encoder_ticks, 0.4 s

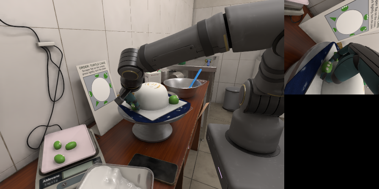R joints -79 42 -80 107 -2 52 38, 461 -13 949, -28 -34 -90, 76 -65 0, 19, tips 13 17 104, 13 60 105, 5 36 56. Torso joints 488. Base. Camera 324 469 1182, 20 -91 -35, -98 -20 -3
1154,2530,1133,3262,2029,2641,2486,19,13,17,104,13,60,105,5,36,56,488,0,0,2048

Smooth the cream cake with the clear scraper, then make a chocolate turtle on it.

1158,2508,1130,3217,2032,2672,2473,27,13,10,104,13,68,105,5,36,58,488,0,0,2048
